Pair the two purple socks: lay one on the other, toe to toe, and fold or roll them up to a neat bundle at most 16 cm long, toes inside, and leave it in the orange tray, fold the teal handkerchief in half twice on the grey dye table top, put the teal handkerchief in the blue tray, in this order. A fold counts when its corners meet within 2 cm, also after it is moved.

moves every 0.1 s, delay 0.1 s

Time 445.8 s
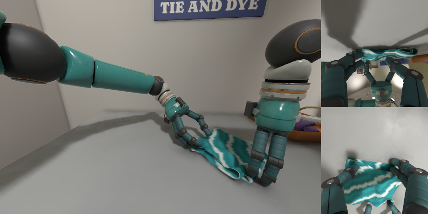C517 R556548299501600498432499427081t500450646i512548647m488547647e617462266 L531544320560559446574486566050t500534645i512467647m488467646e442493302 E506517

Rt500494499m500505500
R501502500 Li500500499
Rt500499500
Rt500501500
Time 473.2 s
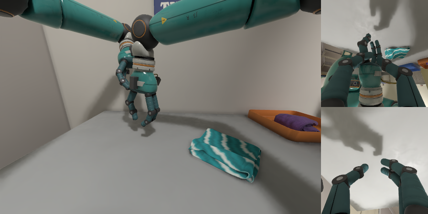C517 R483535330488599507585514450028t500477645i512522647m488522647e557468293 L482509341530580448586501551020t500513644i512489646m488462647e429464305 E506517

R515500497 L488495502t500513502i500487501m500514500
R520499496500497498500 L482494503t500516501i500483501m500509500
R525498495499494497500 L477494504
R531496493497490495500 L470493505i500493500
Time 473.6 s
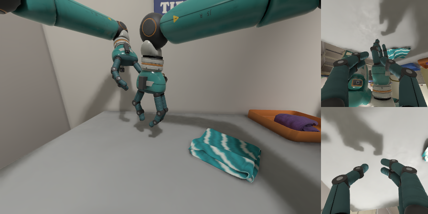C517 R490535328490599507587512453028t500477645i512522647m488522647e563467293 L475507342530580448586501551034t500525646i512477647m488471647e427463305 E506517

R536495492497486493500 L464493506
R537494491497483493500 L460492506
R537495491498481494500 L460492505
R535497492499478496500 L466494504e494491499
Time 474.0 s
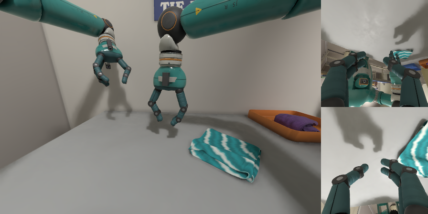C517 R506532325498600501596503473028t500477645i512522647m488522647e573464291 L459504345530580449586501551040t500529645i512472647m488471647e421461303 E506517

R533499493499477498500 L475496504e500488499
R532499493500477499500 L486497503e503492500
R532499493500476500500 L495498501e501496500
R532499493500476500500 Le500498500
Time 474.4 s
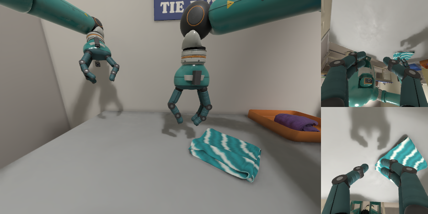C517 R521532321500600501600500507028t500477645i512522647m488522647e585463288 L450502347530580449586501551040t500529645i512472647m488471647e420458303 E506517

R532500493500476500500
R532499493500476499500
R531500492500476499500
R530499493500477500500
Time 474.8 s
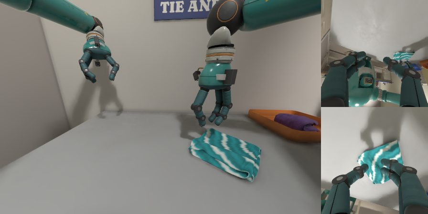C517 R535531318500600501591500542028t500477645i512522647m488522647e598462282 L450502347530580449586501551040t500529645i512472647m488471647e420457303 E506517

R528499494500479500500e521495484
R522500495499484499500
R513500497499489499500
R506501499500494500500 L499501500
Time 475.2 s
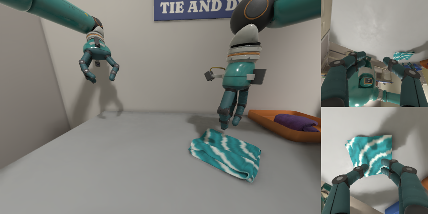C517 R545531315500600500575500566028t500477645i512522647m488522647e607461275 L450502346530580449586501551040t500529645i512472647m488471647e420457303 E506517

hold
hold
hold
R502503503499501500500
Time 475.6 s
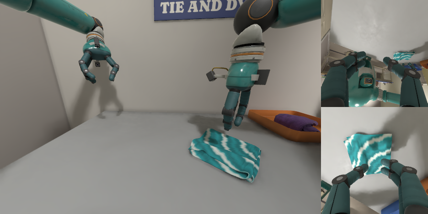C517 R546531315500600501573500568028t500477645i512522647m488522647e608461274 L450502346530580449586501551040t500529645i512472647m488471647e420457303 E506517

R506507506498501501500
R511513511497500502500
R515517515497500503500
R515519516497501503500
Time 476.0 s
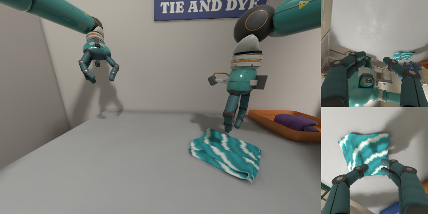C517 R550535319498600497573504568028t500477645i512522647m488522647e608463274 L450502346530580449586501551040t500529645i512472647m488471647e420457303 E506517

R514521514497501503500
R509520509
R504518504
R501514502500500500500
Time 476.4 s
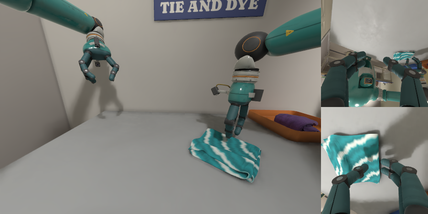C517 R554544324494600494574509567028t500477645i512522647m488522647e608468274 L450502346530580449586501551040t500529645i512472647m488471647e420457303 E506517

R501509501
R500504500
hold
hold
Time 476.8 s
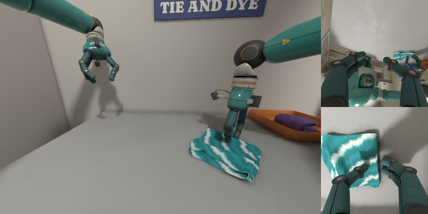C517 R555547324494600493574509567028t500477645i512522647m488522647e608471275 L450502346530580449586501551040t500529645i512472647m488471647e420457303 E506517

hold
R500501500
hold
R500502500
hold
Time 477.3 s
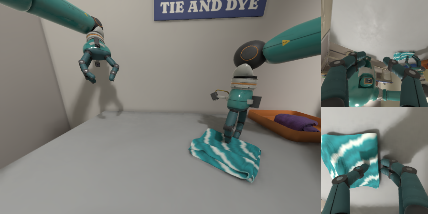C517 R555548324494600494574509567028t500477645i512522647m488522647e608471275 L450502346530580449586501551040t500529645i512472647m488471647e420457303 E506517

hold
hold
R499500499t500505500i500495500m500494500
R498500498
R497500497t500505500i500495500m500494500
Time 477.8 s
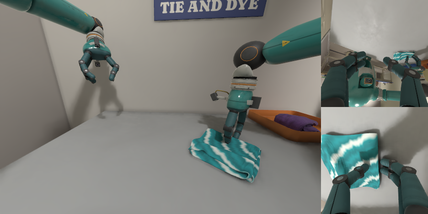C517 R554548324494600494574509567023t500480645i512520647m488519647e608471275 L450502346530580449586501551040t500529645i512472647m488471647e420457303 E506517

R496500497t500505500i500495500m500494500
R496500497t500505500i500495500m500494500
R497500497t500505500i500495500m500494500
Rt500505500i500495500m500494500
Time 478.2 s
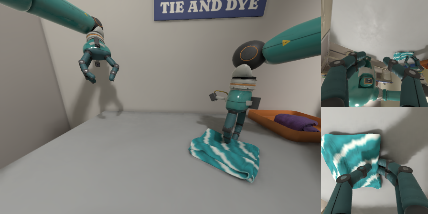C517 R553548322494600494574509567011t500486646i512515647m488513647e608471275 L450502346530580449586501551040t500529645i512472647m488471647e420457303 E506517

Rt500505500i500495500m500494500
Rt500505500i500495500m500493499
Rt500505500i500494500m500493499
Rt500506499i500494499m500493499
Rt500502499i500493499m500493499
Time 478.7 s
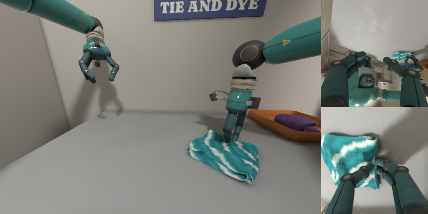C517 R553548322494600494574509567001t500490647i512509648m488507648e608471275 L450502346530580449586501551040t500529645i512472647m488471647e420457303 E506517

Ri500492499m500496499
Rm500497498
Rt500508497i500495497m500493497
Rt500514494i500492495m500489495
R500499500t500520491i500487493m500484493
R502497500501501499500t500520490i500486493m500483492
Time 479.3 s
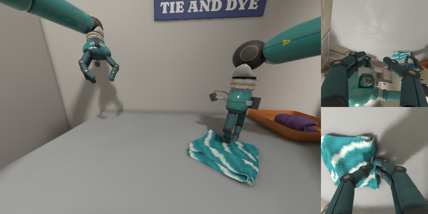C517 R553548322494600494574509567000t500489647i512506647m488506648e608471275 L450502346530580449586501551040t500529645i512472647m488471647e420457303 E506517

R504494501503502498500
R508490501504504496500
R512488500504507496500
R513491497503511497500
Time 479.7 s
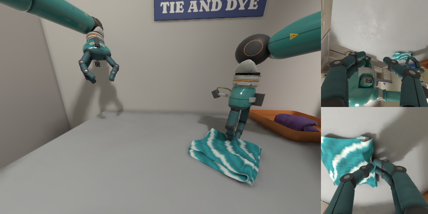C517 R555545322498600498577503563000t500490646i512505647m488506648e609469274 L450502346530580449586501551040t500529645i512472647m488471647e420457303 E506517

R514495493501514498500
R514498491500516499500
R515499490500518500500
R515499487500518501500
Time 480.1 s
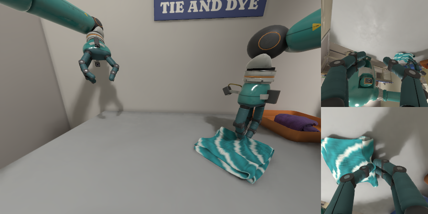C517 R562543319500600500589500545000t500490646i512505647m488506648e613466270 L450502346530580449586501551040t500529645i512472647m488471647e420457303 E506517

R514499485500517501500
R514499483500517500500
R515499481499518500500
R516499480499517500500e514491481
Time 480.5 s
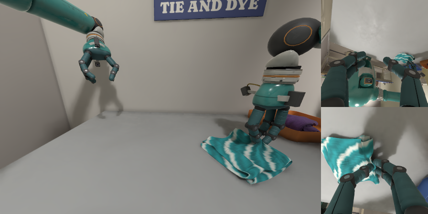C517 R568542312500600500598500520000t500490646i512505647m488506648e619465263 L450502346530580449586501551040t500529645i512472647m488471647e420457303 E506517

R518498479500517500500
R520497477500517500500
R523496475499516500500
R526494474499513500500
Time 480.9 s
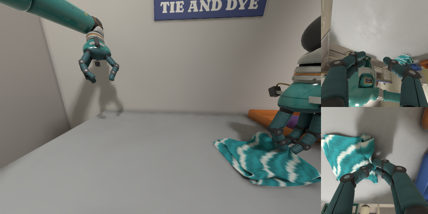C517 R576541303500600500600500494000t500490646i512505647m488506648e626461253 L450502346530580449586501551040t500529645i512472647m488471647e420457303 E506517

R528493475500511500500
R529491477500506500500
R531489478
R532489480
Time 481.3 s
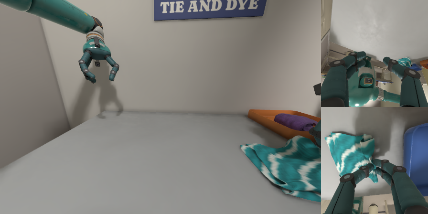C517 R590537291500600500598500481000t500490646i512505646m488506648e633454234 L450502346530580449586501551040t500529645i512472647m488471647e420457303 E506517

R533491483500497500500
R535493486500494500500
R537495488499494499500
R538497491500495499500
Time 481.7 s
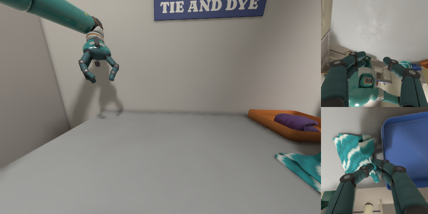C517 R603534285500600500599500487000t500490646i512505646m488506648e635450223 L450502346530580449586501551040t500529645i512472647m488471647e420457303 E506517

R538499493500496500500
R539500495500497500500
R539501497500498499500
R538503498500498499500
